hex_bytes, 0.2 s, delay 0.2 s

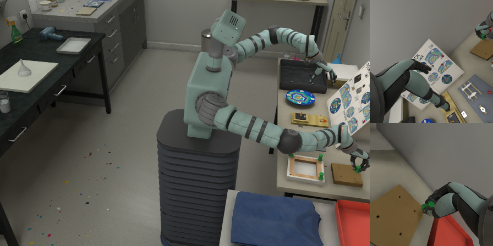R 737 1073 1178, 8 100 -6, 98 -9 -20, 7, tips 12 29 105, 18 49 106, 4 49 105. L 633 839 1507, 0 100 0, -98 0 20, 81, tips 13 10 103, 18 -89 104, 3 -90 105. Base. Camera 2005, 0 58 82, 100 0 0

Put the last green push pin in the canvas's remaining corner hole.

7C65CE7C1800800800FFF8128177FE8008008007FE7EC7FC800800800800800800000800800800800800800800800800800800800
